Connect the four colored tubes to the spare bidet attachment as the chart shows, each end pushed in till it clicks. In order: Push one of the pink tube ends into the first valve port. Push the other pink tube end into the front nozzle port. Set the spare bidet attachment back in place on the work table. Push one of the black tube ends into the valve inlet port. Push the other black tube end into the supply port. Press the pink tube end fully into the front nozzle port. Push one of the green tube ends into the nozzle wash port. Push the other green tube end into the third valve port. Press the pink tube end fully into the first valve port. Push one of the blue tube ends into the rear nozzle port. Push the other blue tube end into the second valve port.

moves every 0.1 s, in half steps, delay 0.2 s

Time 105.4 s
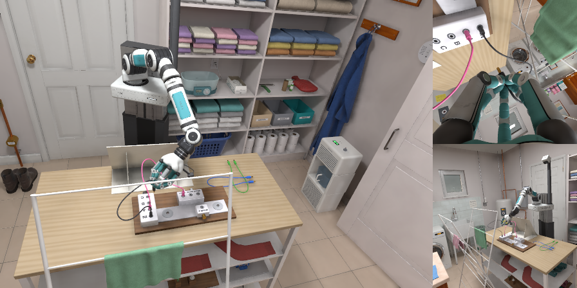C535 R463715471445565448455424453009t500489645i510496645m509509646r491509646l490497645e450620576

hold
hold
hold
R498498503 B498504500
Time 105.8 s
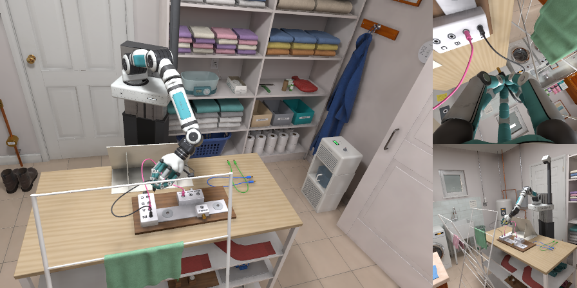C535 R463715471444565448454424454009t500489645i510496645m509509646r491509646l490497645e450620576

B494512500
B490521500
B487528500
B484534500
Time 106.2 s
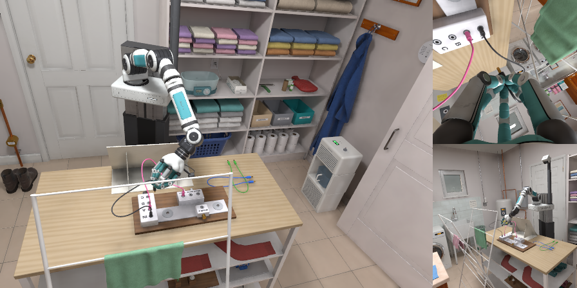C535 R467715472445565448454424454009t500489645i510496645m509509646r491509646l490497645e455620577

B482539500
B480542500
B480543501
B480542501
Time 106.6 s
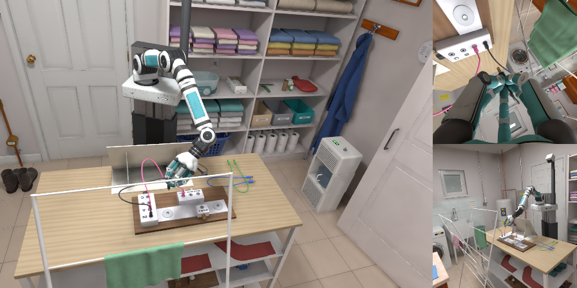C535 R485715477444565448454424454009t500489645i510496645m509509646r491509646l490497645e472620582

B481540500
B483537500
B485531500
B489524500
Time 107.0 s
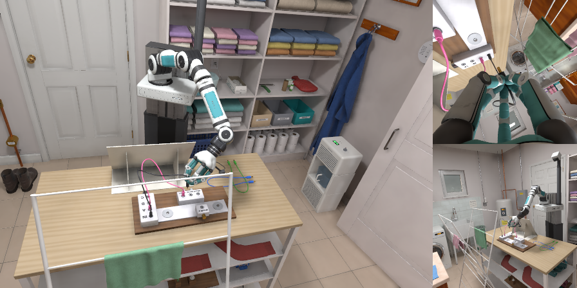C535 R503715483444565448454424454009t500489645i510496645m509509646r491509646l490497645e490620588

B492516500
hold
hold
hold
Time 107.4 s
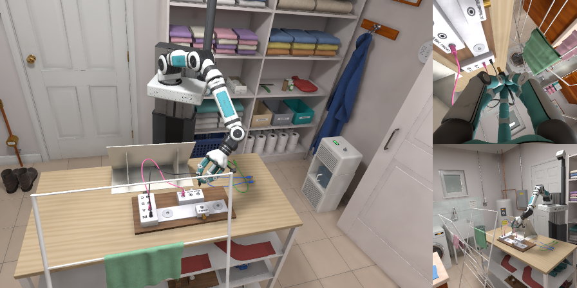C535 R511715485444565448454424454009t500489645i510496645m509509646r491509646l490497645e497620590

hold
hold
hold
hold
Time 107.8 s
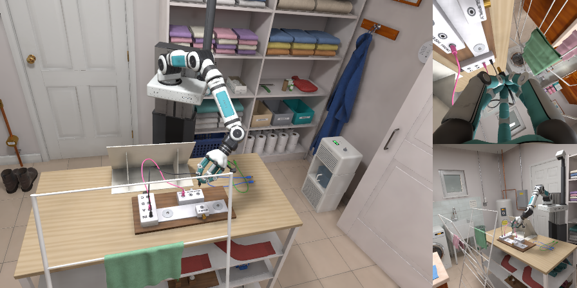C535 R511715485445565448454424454009t500489645i510496645m509509646r491509646l490497645e497620590

hold
hold
hold
hold
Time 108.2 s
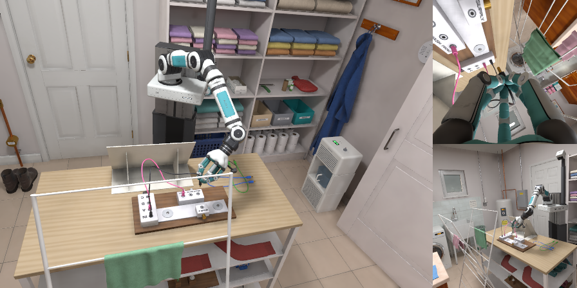C535 R511715485445565448454424454009t500489645i510496645m509509646r491509646l490497645e497620590

R504488505
R510486507
R514512511498502503500
R516550512495504506500
R515578509494504508500
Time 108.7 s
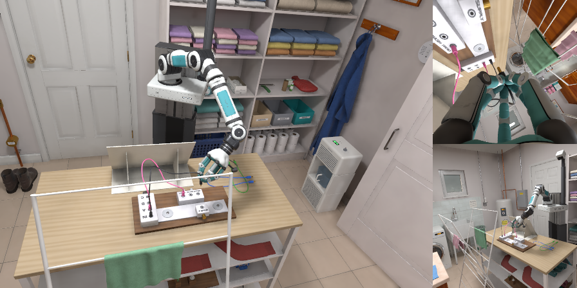C535 R512714486444565448454424454009t500489645i510496645m509509646r491509646l490497645e499621591

R514590508494502505500
R510596507495502504500
R507592508
R502578507
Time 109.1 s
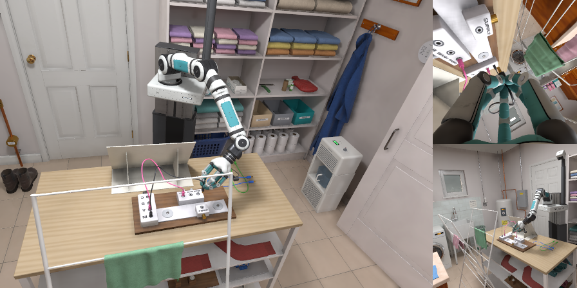C535 R516734487440560447457420459009t500489645i510496645m509509646r491509646l490497645e504638588

R500556503
R499530502
hold
hold
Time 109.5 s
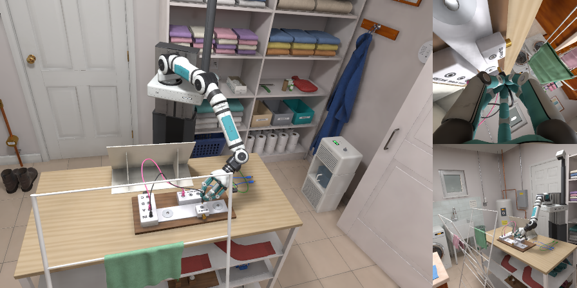C535 R517747488439559447457420459009t500489645i510496645m509509646r491509646l490497645e505649587

hold
hold
hold
hold
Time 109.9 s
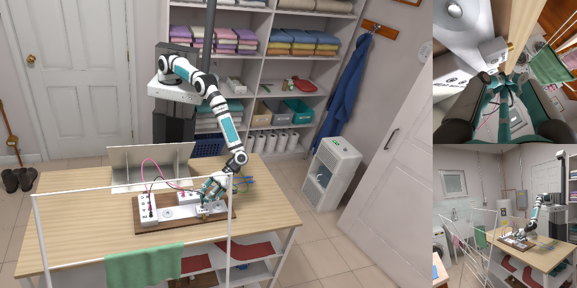C535 R517747488440560447457420459009t500489645i510496645m509509646r491509646l490497645e505649587

hold
R499504504
R501510506501500498500
R501512506
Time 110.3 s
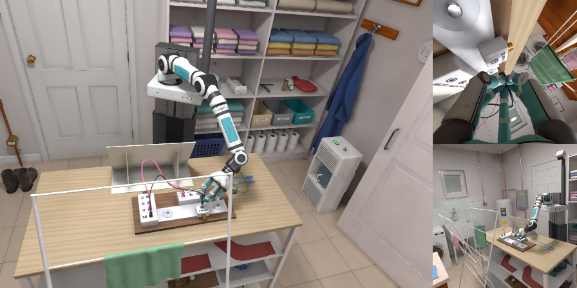C535 R517747488440560447457420459009t500489645i510496645m509509646r491509646l490497645e505650587

R499508504
R498510503
R498510503
R498510503
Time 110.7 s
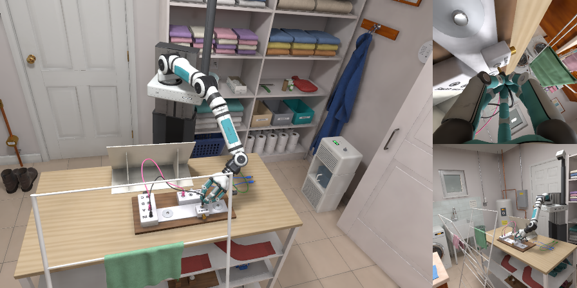C535 R517750488440560447456420458009t500489645i510496645m509509646r491509646l490497645e505652587

R498506503
R498504503508500493500
R498502503514500485500
R496500502517500481500
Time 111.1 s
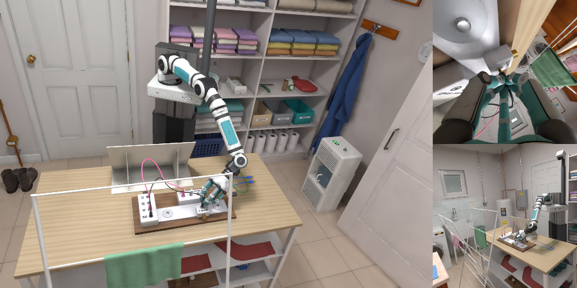C535 R517752488440561448456421458009t500489645i510497645m509509646r491509646l490497645e505653587

R498502503517500481500
R496500502517500481500
R498500503517500481500
R496508505
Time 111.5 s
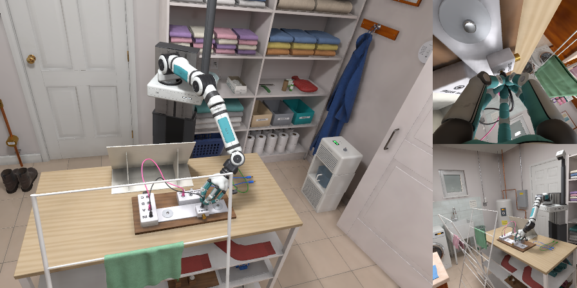C535 R517753488450575457446434448009t500489645i510498645m510509646r491509646l490497645e502647585

R496518505
R497522508
R497524508
R495522506504500498500l505501498
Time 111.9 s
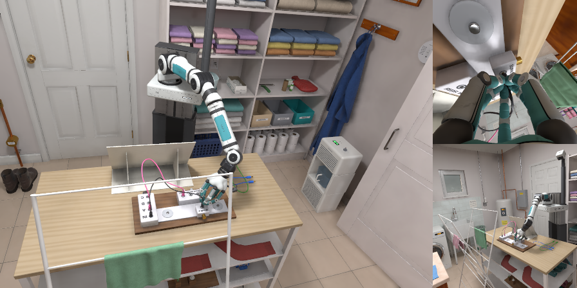C535 R518754489454579460442439446010t500489645i510498645m510511646r491511646l490497645e500646584

hold
hold
hold
R496508505l504500498
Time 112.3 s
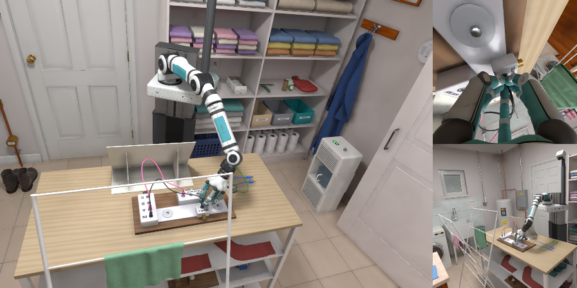C535 R518755489454579460442439446011t500490645i510498645m510512647r491512647l491498645e500647584

R496504502t500497500i501499499m497497497r503497497l499499499
R498502503t500490501i509496501m502504499r498504499l491496501
Rt500486502i513495502m505508500r495509500l486495502
R501502506i512496503m505508501r495509501
R501498506i507497502m504507501r495508501
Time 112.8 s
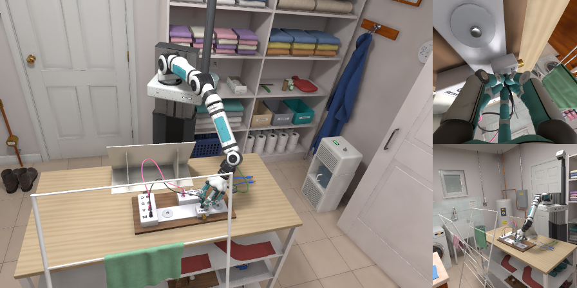C535 R518755489454580461442440445025t500480646i519494646m512517646r488517646l481494646e500647584

R502498507t500495501m502503500r498503500
R502498507t500494502
R502498507i501500500m500499500r501499500
R501496506t500494502
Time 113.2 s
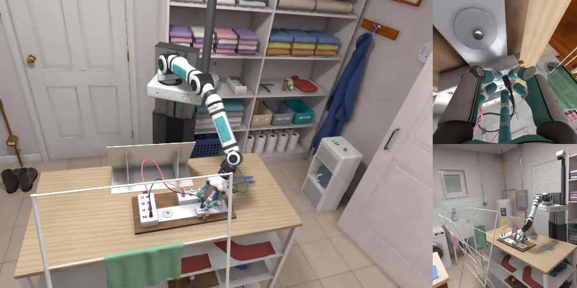C535 R518755489454580461442440445033t500478645i523492647m515521646r485521646l476493647e501647585

R501496506t500493502
R501494506t500494502
R505486509t500494503
R512474514t500501500
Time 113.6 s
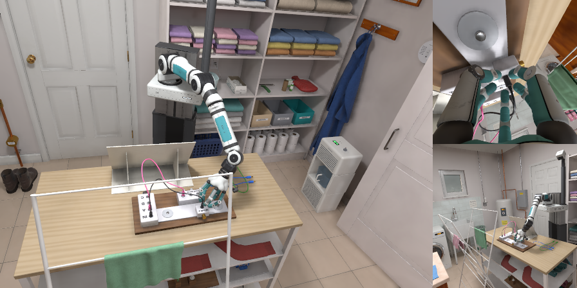C535 R519755490454580461442440445036t500472647i524492647m515520646r485520647l476493647e501646585

R523468525498502499500t500503499
R528466539500504500500t500504499
R515464552500514500500
R491462558497526500500t500502500i498501500m499499500r501499500l502500500
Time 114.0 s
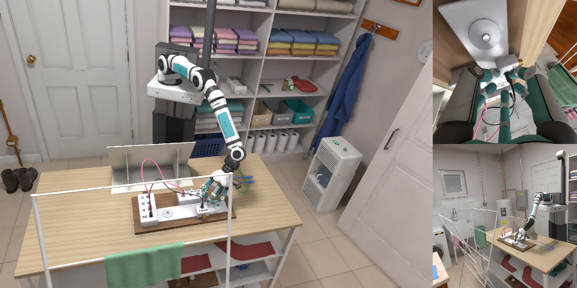C535 R524749495454580461441440446035t500474647i524492647m515520646r485520647l476493647e503640587

R463470558498536499500t500502499i497501499m498498499r501498499l503501499
R442480549498538499500t500505498i492502497m495494497r504494497l508502497
R424492530498534499500t500501500i499500500m499500500r500499500l501500500
R416500514498526499500t500503499i496501498m498498499r502497499l504501498
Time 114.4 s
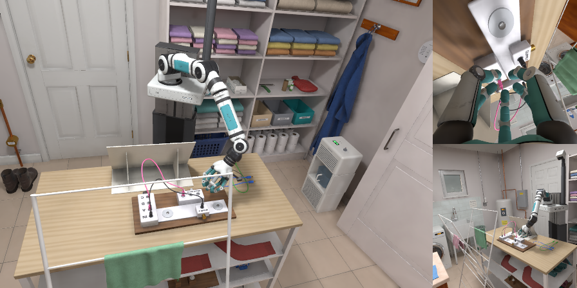C535 R516743507446580473429440464026t500478646i519494645m512517645r488517645l481494645e503630590

R424506500500516500500t500499501i503499501m502502502r499502502l497499501
R442508491m501501501
R468506493
hold
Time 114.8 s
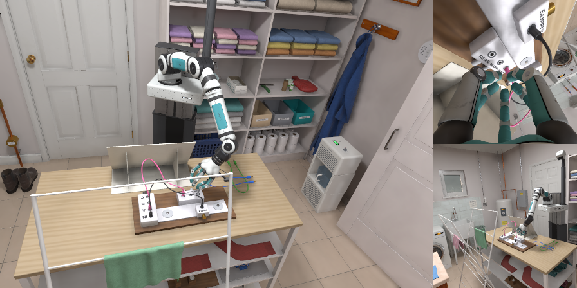C535 R502745507444580478426440471028t500478646i520493646m513518646r487518646l480493646e497627587

hold
hold
R487510497
R478524493
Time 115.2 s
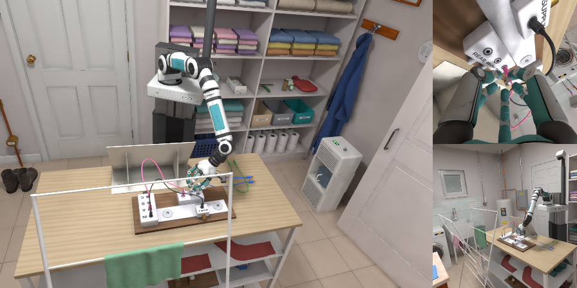C535 R501745507444580478426440471029t500477647i522493646m513518646r487518647l478493646e496627586

R475528493500502500500
R479524494
R484518495
R487514497t500502500i499500500m500499500r501498500l501500500
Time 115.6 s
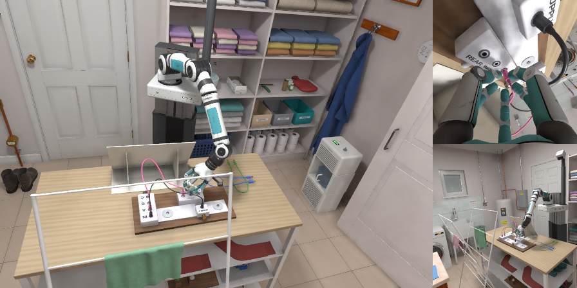C535 R497751505444580479426440471029t500477647i522493646m513518646r487518647l478493646e495632584

R492508501t500505500i496501500m497496500r503495500l504501500
R493500502t500508500i493503500m495494500l507503500
Rt500505500i491503500m497496500r504495499l509503500
R494496501t500505500i495502500m497496500r504495500l505502500
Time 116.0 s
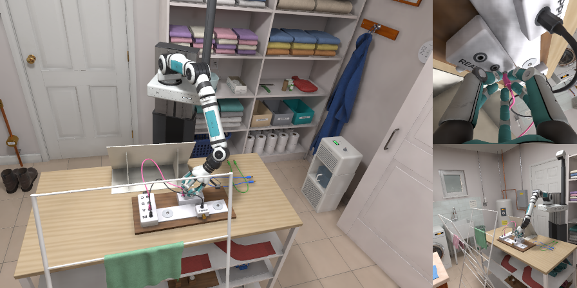C535 R495753504444580479426440471021t500482647i519494647m511515647r489515647l482494647e494633583

R494498501t500502500r502498500
R494498501t500504498i496501497m496495497r503496497l504501497
R494500501t500506497i492502496m494493495r505493495l508502496
R493500500
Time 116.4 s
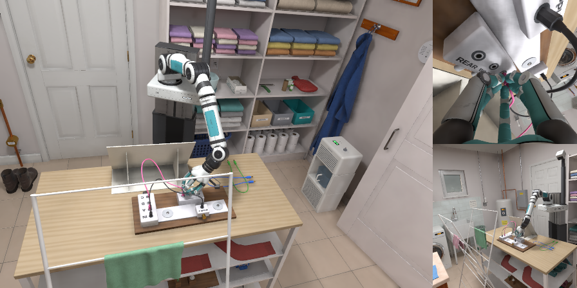C535 R494753504444580478426440471012t500487646i513496646m509512647r491511647l487496646e494633583

Rr505495497
Rm495495497
R498504503
R498510503
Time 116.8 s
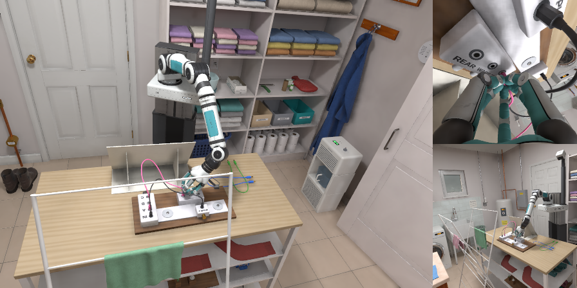C535 R494753503444580478426440471008t500489645i510497645m508510645r491509646l490496645e493633583

R498514503
R498518503
R499520504
R499522504
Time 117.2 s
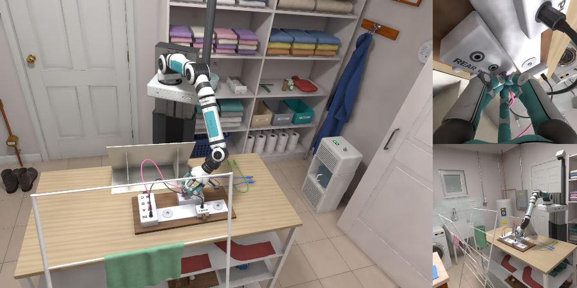C535 R494754504443579478426439472009t500489645i510497645m508510646r491510646l490497645e494634583

hold
Rr506493496
hold
hold
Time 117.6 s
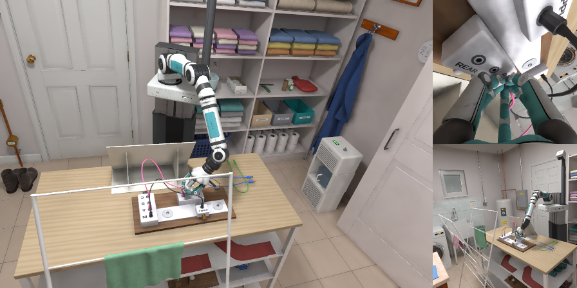C535 R495754504443579478426438472011t500490645i510498645m508512646r491512647l490498645e494636583

R495512504t500501499i498500498m497494497r505494496l502500498
R495504504t500495500i504498500m501500498r501500498l496498500
R495502504t500488502i511495502m505506500r496506500l489495502
R498502503t500486502i513495502m506509501r495508501l487495502
R499500504m506509502r494509501
R502496504r497505501
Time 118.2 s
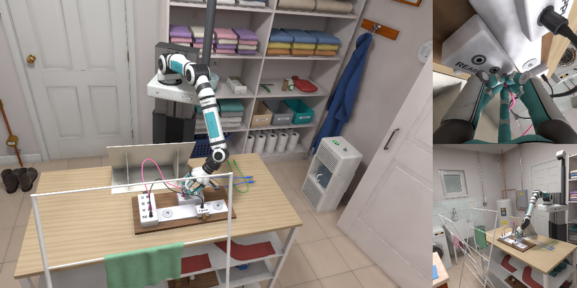C535 R494755504443580479426439471024t500479646i519494646m512516646r488516646l481494646e494635583

R504498505t500496501m501502500r499502500
R504498505t500496501
R504498505t500496501m500499500
R504498505
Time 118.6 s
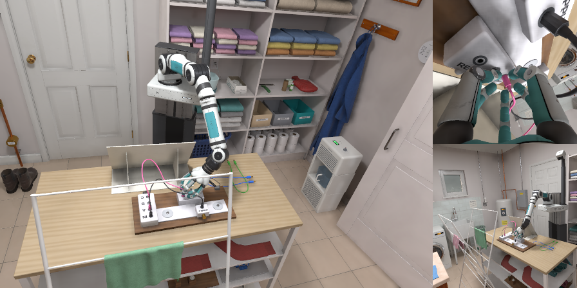C535 R495755504444580478426440471033t500477646i524492646m515521647r485521647l476492646e494635583

R502498504t500496501
R502494504t500496502
R506486505t500496502
R514476508500498500500
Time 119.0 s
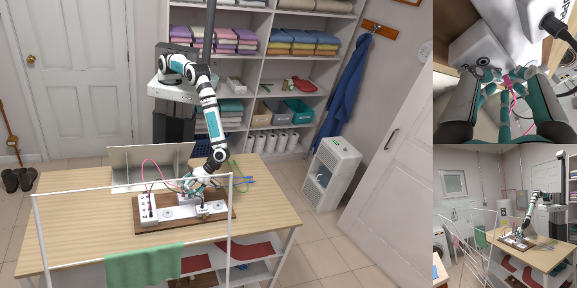C535 R496755505444580478426440471034t500475646i524492646m515520647r485520647l476492646e495634583

R523462515507494498500t500501500
R533454523515490497500t500502499
R546454538525482494500t500502499
R560460554533474493500t500503499i499500500m498498500r501499500l501501500
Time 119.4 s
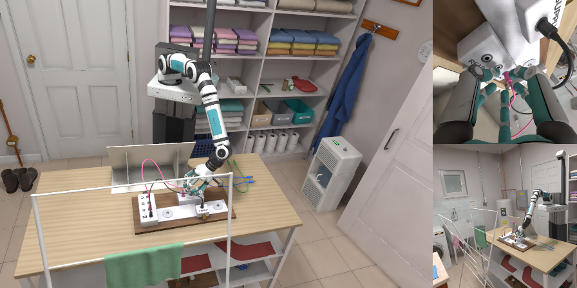C535 R500749507445581480426441467036t500473647i524492646m515520647r485520647l476492646e496629586

R574468572542468492500i498501499m498498499r502498499l502501499
R582478583545464491500t500505498i493502497m495494497r504494497l507502497
R587486590544462489500t500501500i498501500m499499500r501499500l502500500
R588490593544462486500t500502499i498501499m498497499r501498499l502501499
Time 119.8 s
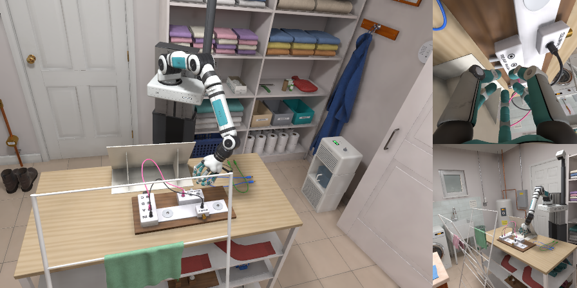C535 R515742519452588491433457439031t500476646i523493646m514519646r486519646l477493646e500622591

R587494594542460484500t500499501i503499502m502502501r499502502l498499502
R588498593541460483500t500501500i499500500m499499500r500499500l501500500
R585500593541460483500t500503499i495502498m497496498r503495498l505502498
R585504593540460480500t500500501i501500501m501502501r499501501l499500501
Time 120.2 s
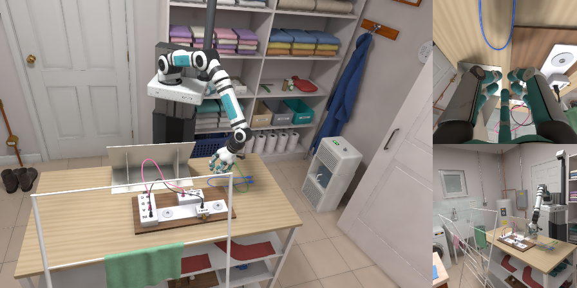C535 R534740539462592506452485413027t500478646i521493646m512517646r487518646l479493646e506619597

R582506591540460478500m502503501
R579510588539460475500t500498501
R571514582539462472500
R562520573539464469500
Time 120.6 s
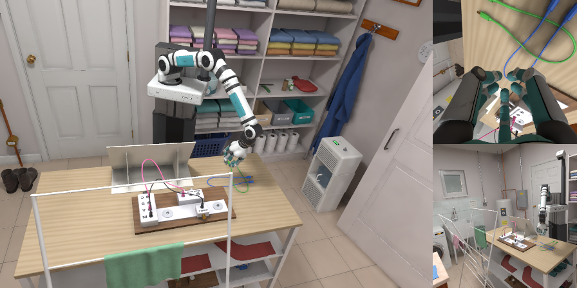C535 R552742558471593522480517403028t500478647i521493646m513518646r487518647l479493647e512622602

R548524559536468470500
R532528547532476474500
R517528531526484480500
R507524518519490482500
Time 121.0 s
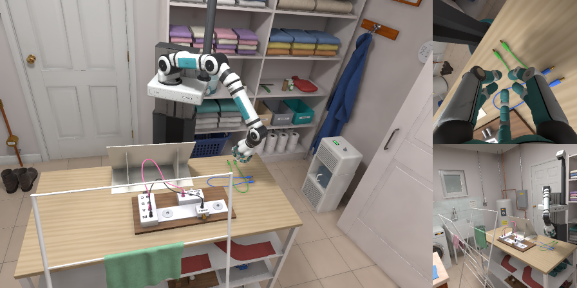C535 R566747574482589543513545412029t500477647i522493647m513518646r486519647l479493647e516629602

R500514510511494489500
hold
hold
hold
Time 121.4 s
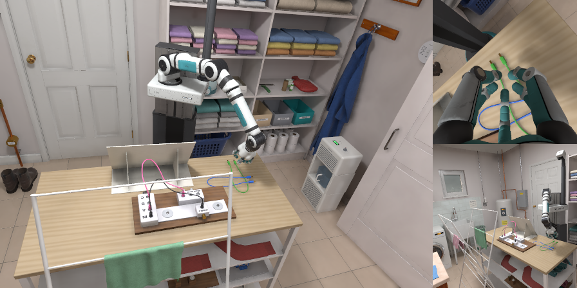C535 R567750576487586550522552417030t500477647i522493647m513518646r486519647l479493647e515633600

R495510509502500501500
R494524518504500501500
R494538528507500500500
R493544532509500502500
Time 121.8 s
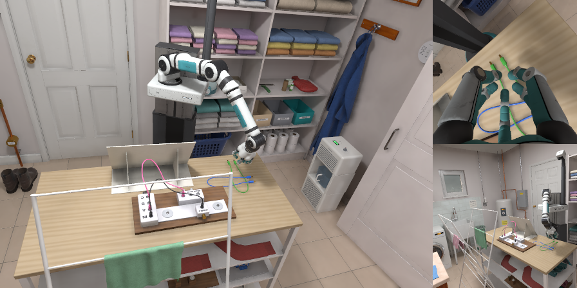C535 R566754579487584552521554418030t500477647i522493647m513518646r486519647l479493647e516635600

R492546537512500504500
R490544535512500504500
R491538531510500503500
R493528525507500500500
